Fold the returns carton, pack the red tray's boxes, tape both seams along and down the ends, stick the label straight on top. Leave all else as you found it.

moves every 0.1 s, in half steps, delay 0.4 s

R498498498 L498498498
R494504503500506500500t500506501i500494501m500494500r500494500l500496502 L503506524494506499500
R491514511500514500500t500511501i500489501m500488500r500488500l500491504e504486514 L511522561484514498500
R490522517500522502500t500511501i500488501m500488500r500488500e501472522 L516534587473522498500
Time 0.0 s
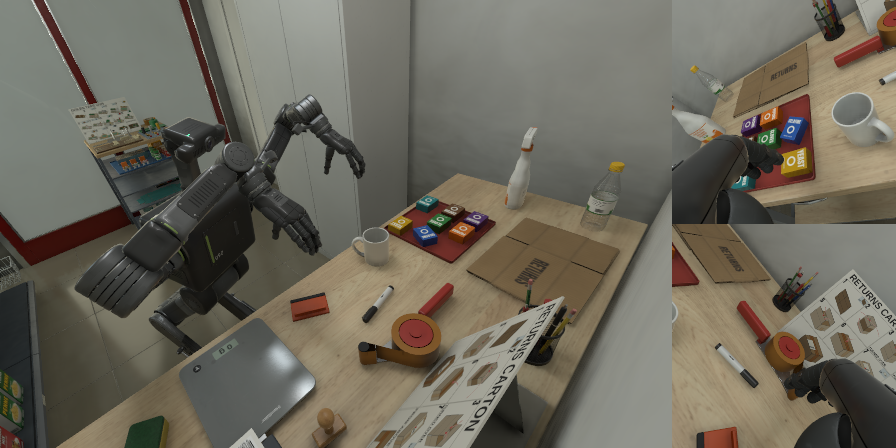C534 R461610398500600500590500456096t515488623i521606624m504606625r487607622l472604602e397584345 L492610484500600500410500544096t515512623i521394624m504394625r487393622l472396602e442585565

R491524521498524502500t500512500i500488500m500488500r500488500e502470526 L518540588469526496500
R492522515498526502500t500512500i500489500m500488500r500488500l501494503e504472526 L518536570469528496500
R491526507500526502500t500512500i500489500m500488500r500488500l501490503e502472526 L517536552471528496500
R494528501502526502500t500507500i500495500r500493500l501490503e499474524 L516530530473526494500
R494530499502524502500t501513500i500494500m500498500r500495500l500491501 L516530514473526492500
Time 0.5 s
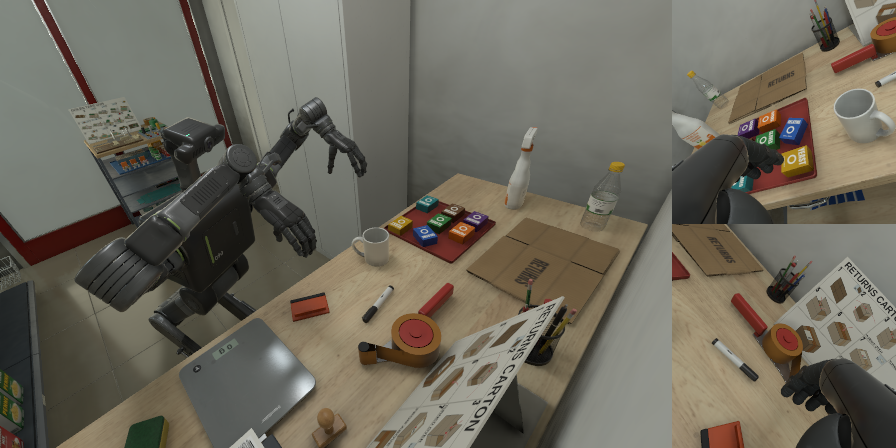C534 R460614401499600500584501446077t515501624i521592626m504593625r488593622l472596606e398580348 L494616497501599485416509553096t515512623i521394624m504394625r487393622l472396602e445614575

R496532499500524500500t500501500i500498500m500498500r500498500l500498500e511490519 L516526486473526492500
R497530496500524500500t500503500i500496500m500496500r500497500l500497500e505482522 L518522455475528491500
R501534494500526500500t500512498i500492499m500494499l500497500e503480522 L518518423481524491500
R500536488502526500500t502528493i500485497m500491498r500498500 L515516403489520491500
R502534486502524500500t500504500i500497500m500498500 L512510399497514492500
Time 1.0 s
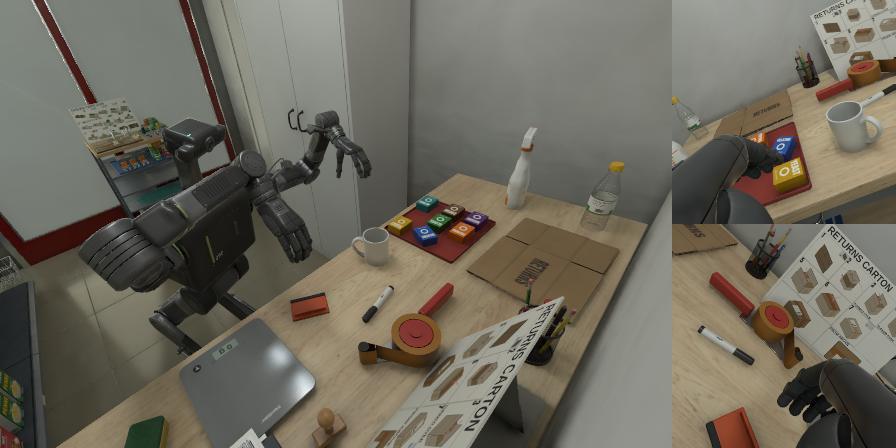C534 R459621402498600501571502430049t516517625i521580626m504582625r488581622l473583609e399575353 L499624503500592461430528566096t515512623i521394624m504394625r487393622l472396602e450648570

R502528486500518500500t499488502i500506501m500502501 L508504412501510494500
R502524488500514500500 L506502426503506495500e518444501
R500522488500514500500 L505502435503504495500e535476479
R500526486500516500500t500497500 L508502428508502497500e565512447
R504530483500518500500 L509504416514502496500
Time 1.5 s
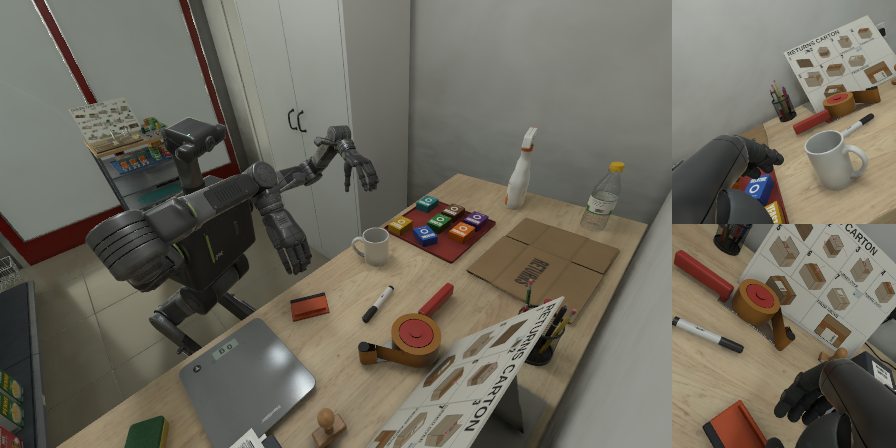C534 R460630400498600502555503417039t515522624i521575625m504576625r488578622l473580609e400574355 L503627481498589455444537575096t515512623i521394624m504394625r487393622l472396602e453642570

R505534481500518500500 L511506406518502498500
R507538477500522498500 L512508395526502496500
R505544475500524498500 L515510391532502498500
R506548473498524498500 L515510391536500497500
R506550473498524498500 L516512401538500497500
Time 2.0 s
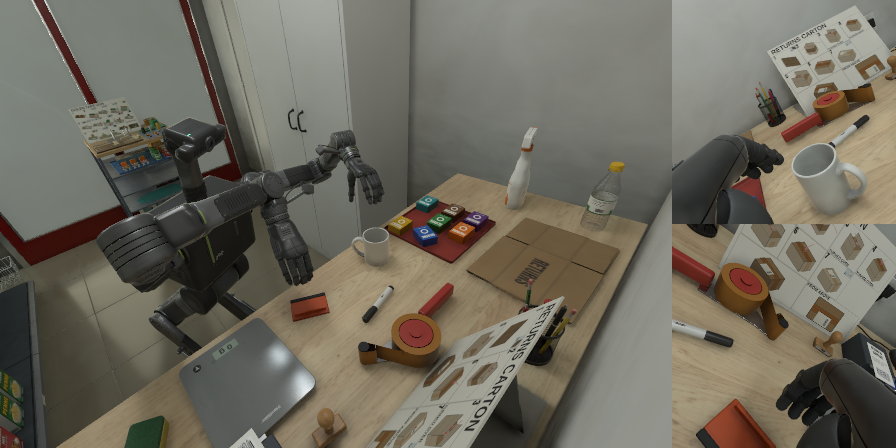C534 R461636397498600502544503410047t515516624i521578625m504577625r488578622l473580609e403576356 L505629465499593462447531579096t515512623i521394624m504394625r487393622l472396602e468642556

R506552473496524499500 L514514411540498498500
R503546477496522499500 L513512432536498499500
R500528488498514498500 L504506459
L500500488
L496498501500500498500
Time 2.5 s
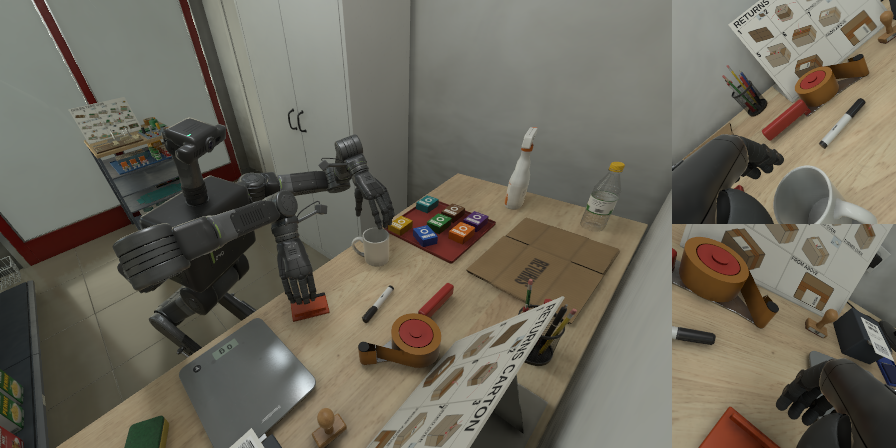C534 R463648390500600501526501403047t515516624i521578625m504577625r488578622l473580609e408581355 L510633442500600491448508585096t515512623i521394624m504394625r487393622l472396602e486636526

hold
L498498500
hold
R497498496
L498496498
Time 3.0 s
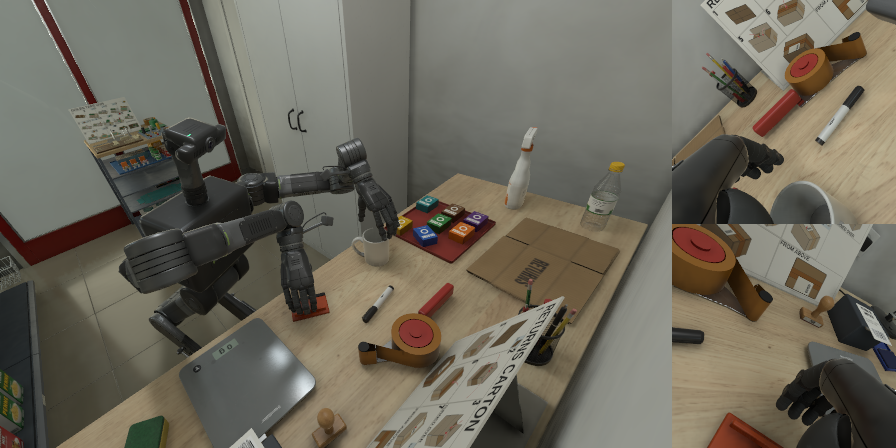C534 R463652389500600500520500402047t515516624i521578625m504577625r488578622l473580609e410583356 L510634437500600500447500585096t515512623i521394624m504394625r487393622l472396602e488633518

hold
R498496498
hold
hold
R496510499t500502500i500498500m500498500r500498500 L498512500
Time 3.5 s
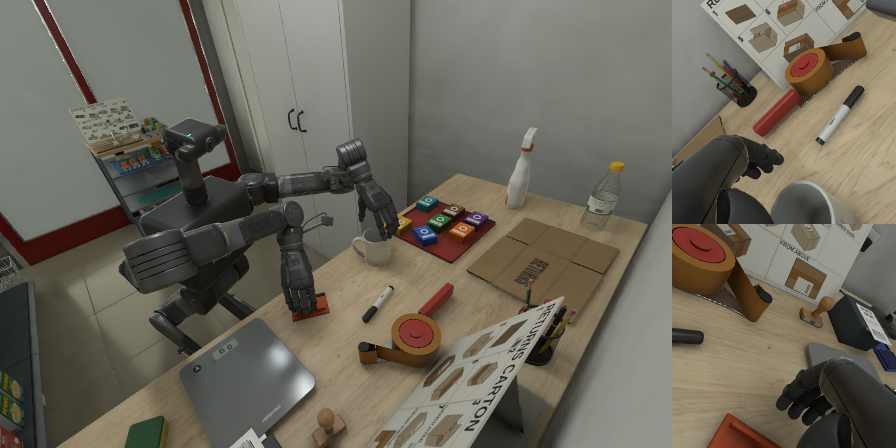C534 R464651388500600500520500402047t515516624i521578625m504577625r488578622l473580609e409583355 L511634437500600500447500585096t515512623i521394624m504394625r487393622l472396602e488633518

R494520497500502500500t500508500i500493500m500493500r500493500l500494500e504504499 L498526502
R494530497t500509500i500491500m500492500r500491500l500493500 L499538504
R496530499t501512498i500494499m500497499r500494500l500493500 L498536502
R496528501t500501500i500498500m500498500r500498500l500500499 L498532500
R498524498t500503500i500496500m500495500r500496500l500496500 L498526498
R498516498t501509498i500494499m500497499l500495500 L498520500
R498510498t503528490i499484495m500492497 L496514501
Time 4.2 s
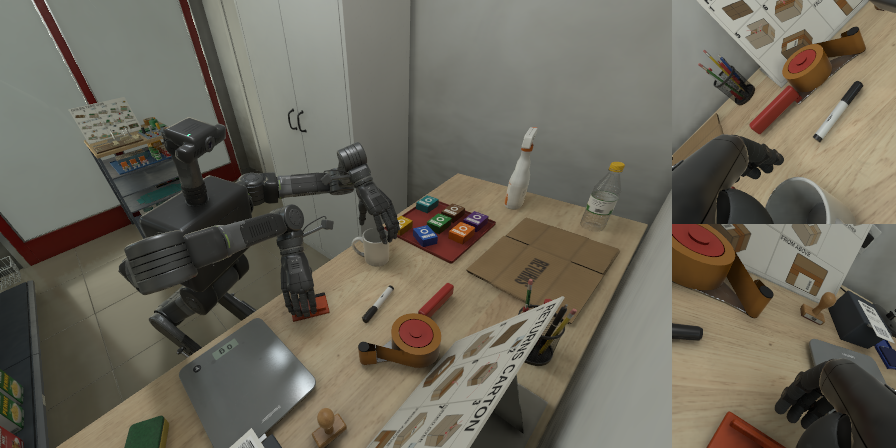C534 R463655388500600500519500402032t515523624i521570625m504571625r488571622l473574609e411584355 L511639437500600500447500585096t515512623i521394624m504394625r487393622l472396602e487637520

Rt500499500i500501500m500500501 L498506500
Rt500505499i500497500m500497500r500497500l500497500
Rt500503500i500496500m500497500r500495500l500495500 L498498498
Rt499492502i500503501m500500501r500501500l500501500
Rt499488503m500502501
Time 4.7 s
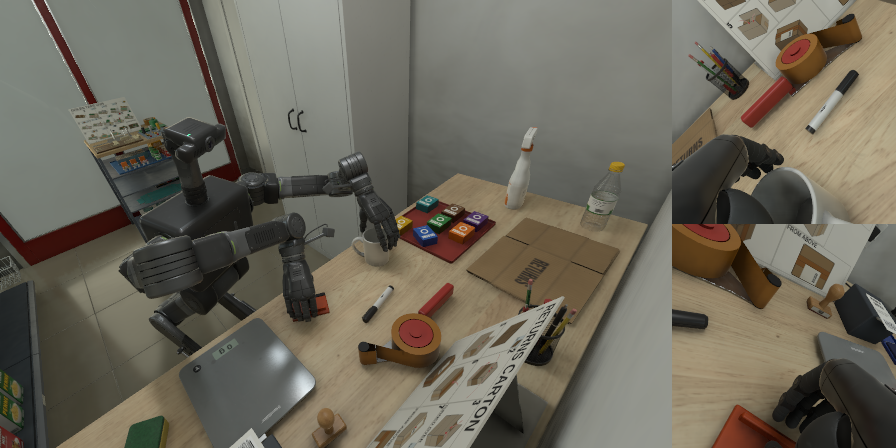C534 R463660388500600500519500402005t517542620i520560623m504564624r488566622l472568609e412586355 L511645437500600500447500585096t515512623i521394624m504394625r487393622l472396602e486640522

Rt499486504i501507502r500503500l500503500
Rt499494502
R496498501t500499500i500501500 L496496501
Ri500499500
hold
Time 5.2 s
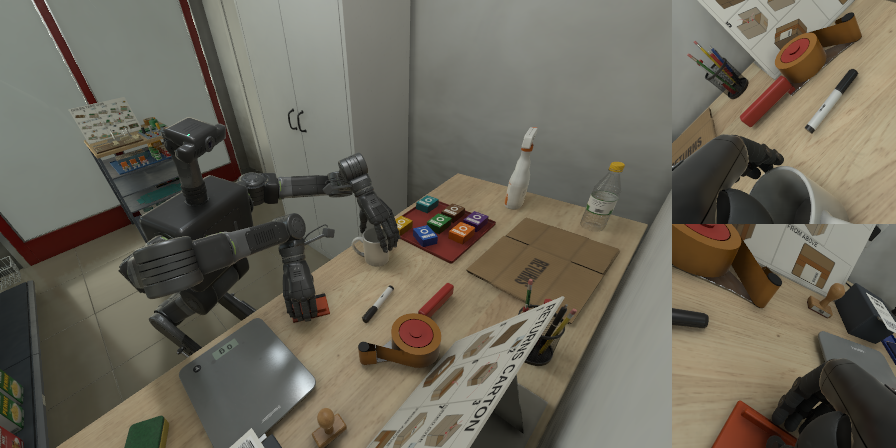C534 R463660388500600500519500402019t515531624i521565625m504565625r488566622l472568609e412586355 L511645437500600500447500585096t515512623i521394624m504394625r487393622l472396602e486640522

L496498499
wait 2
Rt500504500i500494499m500495500r500495500l500495500 Lt500496501i500505501m500505500r500505500l500503502
R498500500
Ri500494500m500495500r500494500l500494500 Li500505501m500505500r500505500l500503502
Rt500503500i500496500m500495500r500494500l500494500 Lt500493500i500506500m500505500r500505500l500504502
Rt500503500i500496500m500495500r500494500l500494500 Lt500494500m500505500r500505500
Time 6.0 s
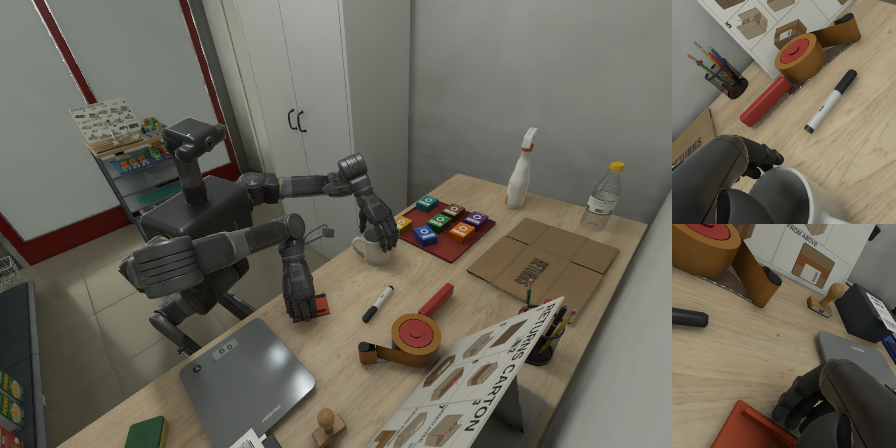C534 R463660388500600500519500402023t515528624i521565626m504565625r488566622l472568609e412586355 L511645437500600500447500585096t515512623i521394624m504394625r487393622l472396602e486640522

Rt500503500i500495500m500495500r500494500l500494500 Lt500494500i500504500m500505500r500505500l500503501
Rt500504500i500495500m500495500r500494500l501494500 Lt500495500i500505500m500505500r500505500
Rt500504500i500495500m500495500r500495500 Lt500494500i500505500m500505500r500505500
Rt499500500m500498500l500497500 Lt500494500m500505500r500505500l500504502
Rt500507498i499496499m500499499r500498499l500497500 Lt500494500i500499500m500501500r500505500l501509504
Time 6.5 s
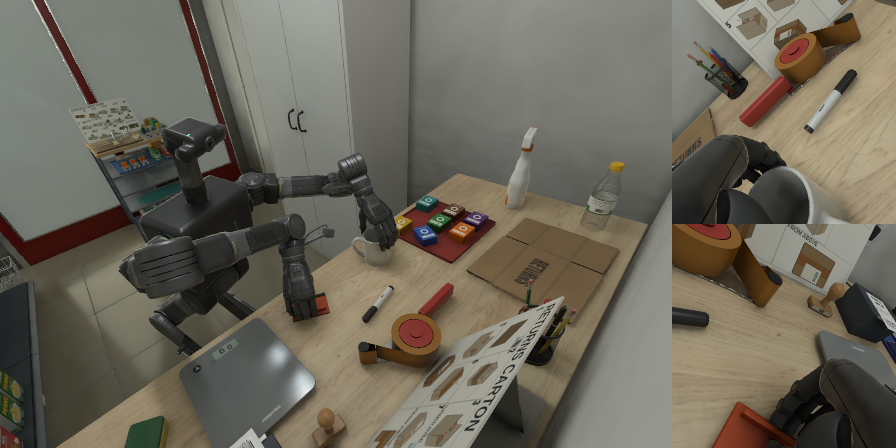C534 R463661388500600500519500402009t515534624i521557625m504557625r488557622l472558609e412587355 L511645437500600500447500585084t515503624i521405625m504403625r488402622l472402605e486640522

Rt501515495i499494497m500498498r500497499 Lt500499500i500501500r500506500l501512503
Rt502521492i499491495m500496497 L498496500t500492500i500505500m500503500l501505502
R496490501t502519493 L498490500t500484500i500509500m500506500r500502500
R496480501t502519493i499487495m501494498r501497499l500498500 L498480500t500478499i500511500m500507500r500503500
R496462501t501518493 L496462501
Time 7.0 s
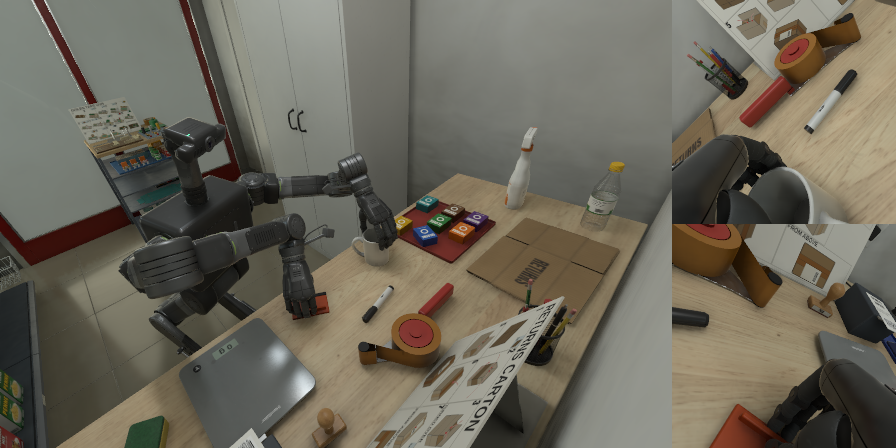C534 R463661388500600500519500402003t515535624i521553626m504553625r487552622l472552610e412586355 L511645437500600500447500585074t515496624i521408625m504407625r488410622l472408608e486640522

R498450498 L496444499t500478498i499512500m500508499l500502500
R498432498m500495498 L496426499
R498430498e475460512 L498424498
R498448498e480464513 L498444498
hold
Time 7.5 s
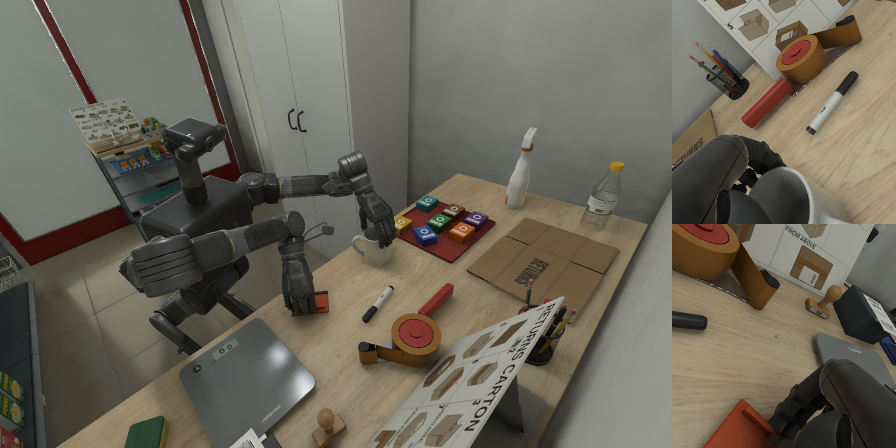C534 R463656388500600500519500402001t516537624i521554626m505552625r488550622l472549610e410584355 L511641437500600500447500585071t515494624i521410625m504407625r487412622l473411609e487637520

R498496500 L496494501
hold
hold
B501502499
B503508496
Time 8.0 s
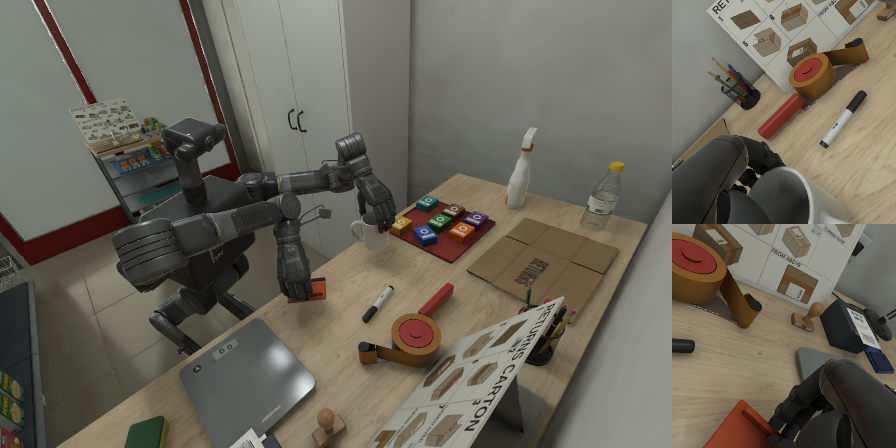C534 R463646388500600500519500402001t516537624i521554626m504552625r488550622l472549610e406578357 L510630437500600500447500585071t516494624i521410625m504408625r487412622l473413609e488631517

B506517490
B509526485
B512534480
B516543476
B518549472
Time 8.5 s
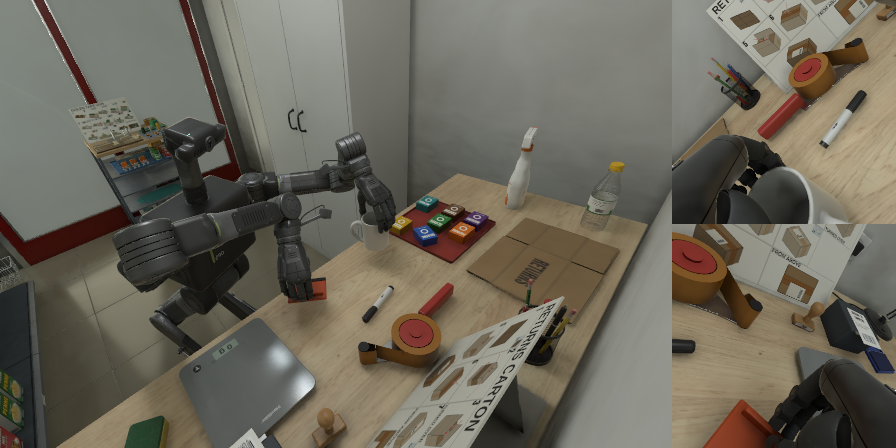C534 R464646389500600500518500402001t516537624i521554626m504552625r488550622l472549610e408578359 L512630437501600500448500586071t516494624i521410625m504408625r487412622l473413609e491631518

B521555468
B523560465
B524564463
B525567461
Lt499479499m501508500r501503500 B526568461
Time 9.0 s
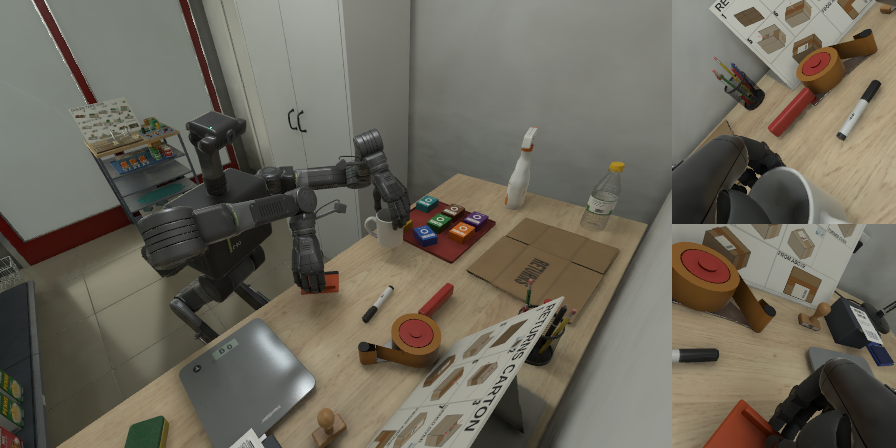C534 R475646397500600500509500400001t516537624i521554626m504552625r488550622l472549610e416578372 L527630441500600500456500590071t516494624i521410625m504408625r487412622l473413609e513631523

B526568461
B525567462
Rt499518493m500496498 B525565462
B523560465
L496494499500500500500 B521555468
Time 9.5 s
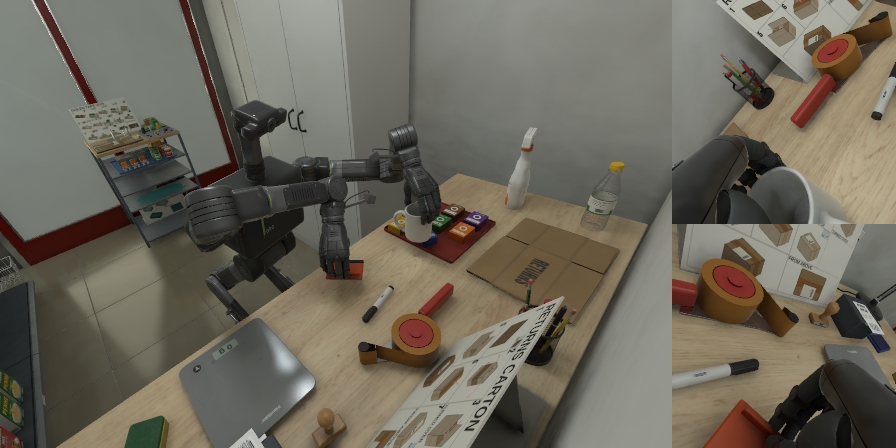C534 R493646408500600500496500400001t516537624i521554626m504552625r488550622l472549610e431578390 L551630444500600500469500595071t515495624i521410625m504408625r488412622l473413609e548631527

L494494497 B518550471
B516543475
B513535480
B510526485
B506517490
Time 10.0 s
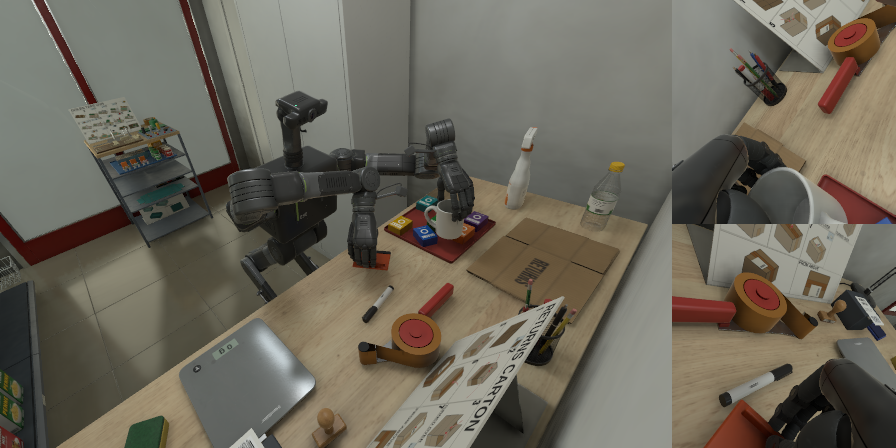C534 R510646414500600500483500401001t516537624i521554626m504552625r488550622l472549610e446578405 L572630444500600500480500598071t515495624i521410625m504408625r488412622l473413609e579631526

B503509495
hold
hold
hold
hold
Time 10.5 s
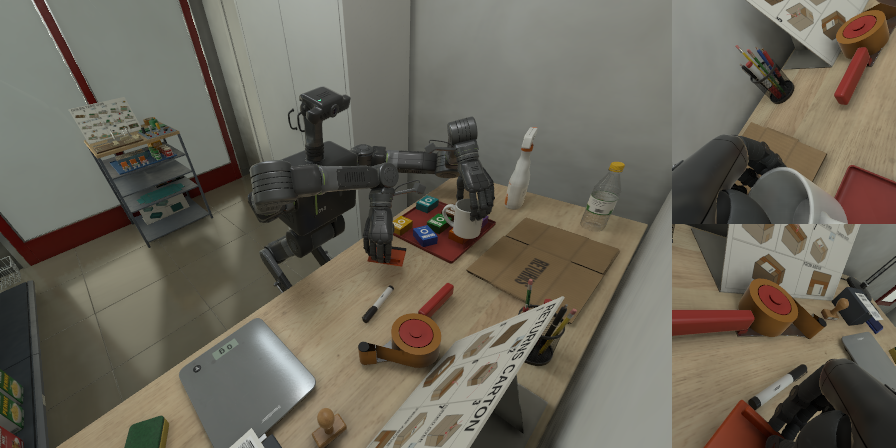C534 R517646416500600500479500402001t516537624i521554626m504552625r488550622l472549610e452578410 L580630443500600500485500599071t515495624i521410625m504408625r488412622l473413609e591631524

R500498502
hold
hold
hold
R510500499500488500500 L506496544500492500500
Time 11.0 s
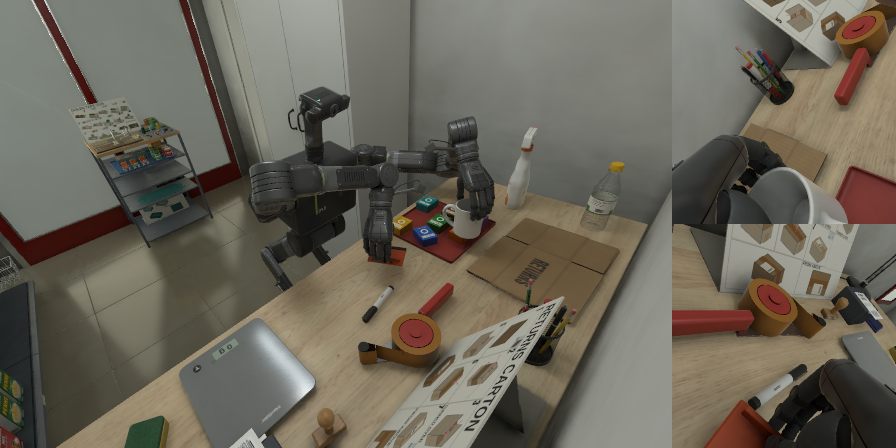C534 R517646417500600500479500402001t516537624i521554626m504552625r488550622l472549610e453578410 L580630443500600500485500599071t515495624i521410625m504408625r488412622l473413609e591631525

R524504499500476500500 L516496589500484500500t501478498
R532504500500470500500 L525496622500478500500
R533504502500468500500 L523496624500478500500
R532504498500468498500 L523496622500478500500
R532506496500468498500 L521496620502478500500
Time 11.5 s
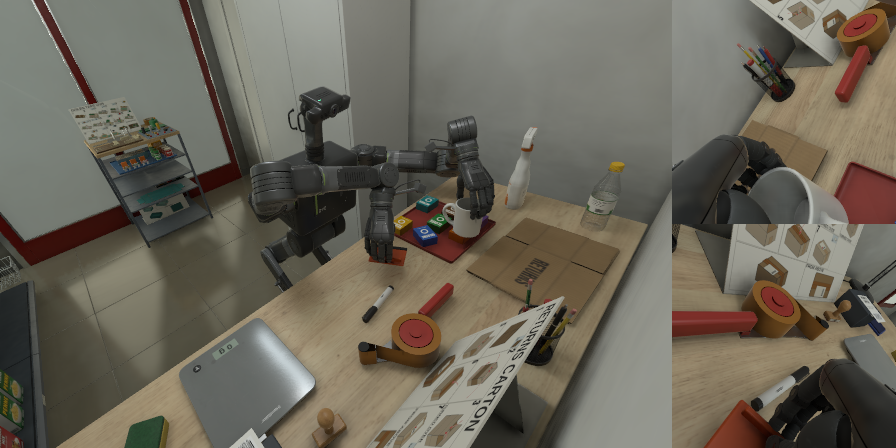C534 R520646416500600500488500401001t516537624i521554626m504552625r488550622l472549610e453579410 L582630453500600500479500598071t515495624i521410625m504408625r488412622l473413609e592632531

R532504496500470498500 L523496620502478500500
R532504498500470500500 L523496620502478500500
R532504498500468500500 L527496619502476500500
R532506498500468500500 L531496619502476500500
R530504496500468498500 L538496614500476500500
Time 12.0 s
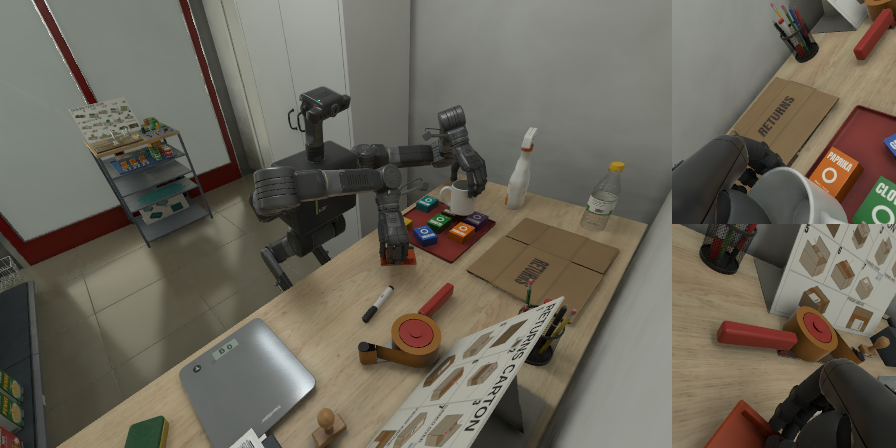C534 R527648416500600500511500401001t516537624i521554626m504552625r488550622l472549610e454582408 L588630479500600500463501593071t515494624i521410625m504408625r488412622l473413609e592633559

R532506496500468498500 L548498612500474500500
R530508496502468498500 L555498607500474500500e399424629
R530512496502470500500 L565500604502472500500
R528516496500474500500 L570502599500472500500
R524522497500478498500 L571510591500472500500
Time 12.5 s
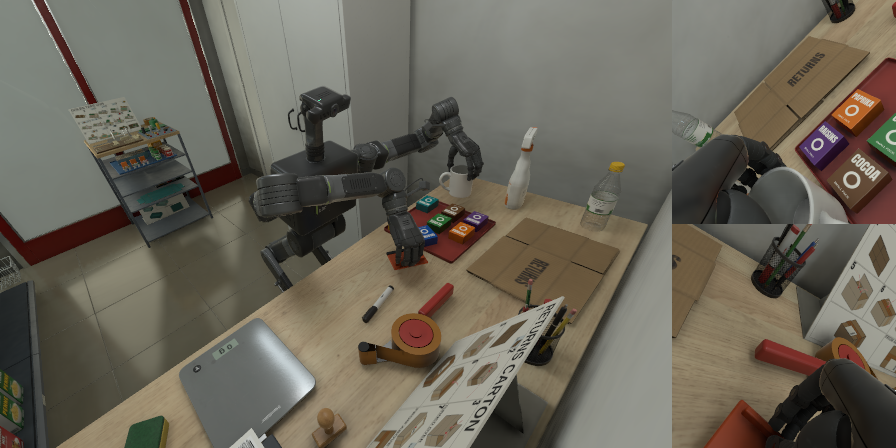C534 R537650415500600500539500408001t516537624i521554626m504552625r488550622l472549610e455585406 L598631509500600500444500583071t515494624i521410625m504408625r488412622l473413609e578624592

R516528500500482498500 L554524571500480500500
R508532499 L535538548502486500500
R502530500500494500500 L513550522
R498528500 L503552508
R498520500e508506501 L498542500500500498500
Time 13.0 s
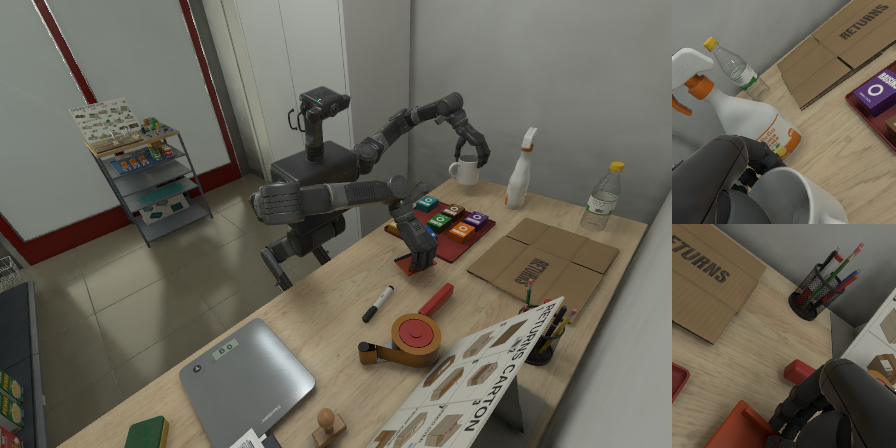C534 R542654414500600500555500417001t516537624i521554626m504552625r488550622l472549610e456590404 L613633529500600500429500570071t515494624i521410625m504408625r488412622l473413609e560612609

R496512501e506500503 L498526498
R496504501 L496510499
R496500501
L496498501
hold
